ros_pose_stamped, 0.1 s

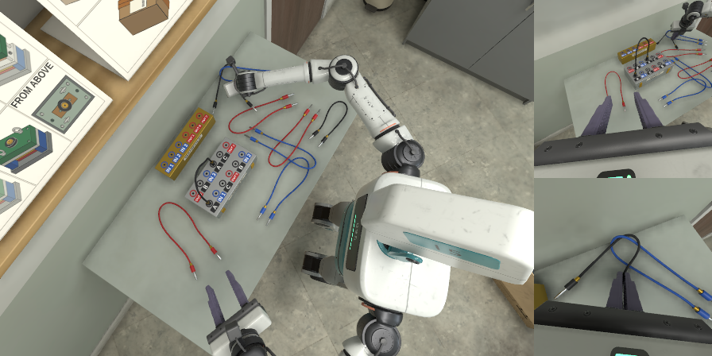R 641 -495 31, 33 -39 -86, -77 -63 0, 4. L 467 211 317, 54 -46 -71, -64 -77 0, 50. Base. Camera 372 87 1085, 6 -22 -97, -97 -23 0
right_pose: {position: {x: 0.6407, y: -0.4948, z: 0.0312}, orientation: {x: 0.871, y: -0.413, z: 0.241, w: 0.112}}
right_gripper: {position: 0.0041}
left_pose: {position: {x: 0.4669, y: 0.2107, z: 0.3169}, orientation: {x: 0.868, y: -0.315, z: 0.361, w: 0.132}}
left_gripper: {position: 0.0500}
base: {forward: 0.0000, left: 0.0000, turn_left: 0.000}

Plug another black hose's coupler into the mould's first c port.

right_pose: {position: {x: 0.6393, y: -0.4965, z: 0.0551}, orientation: {x: 0.876, y: -0.394, z: 0.255, w: 0.112}}
right_gripper: {position: 0.0000}
left_pose: {position: {x: 0.4667, y: 0.2107, z: 0.3164}, orientation: {x: 0.868, y: -0.315, z: 0.361, w: 0.132}}
